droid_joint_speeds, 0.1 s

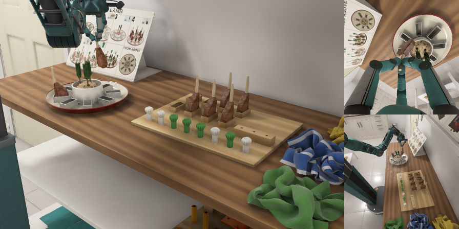R joints -41 36 91 -17 -82 -152, 515 351 1081, 9 14 -99, -97 -19 -12, 3, tips 0 -11 151, 8 5 152, -9 5 152. Torso joints 793. Base. Camera -402 -833 1415, 68 61 -40, 66 -75 -1

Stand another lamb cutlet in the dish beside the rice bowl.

[-0.39, -0.02, -0.21, 0.21, 0.24, -0.11, 0.91, 0.000, 0.000, 0.000, 0.000, 0.000, 0.000, 0.000, 0.000, 0.000, 0.000, 0.000, 0.000, 0.00]
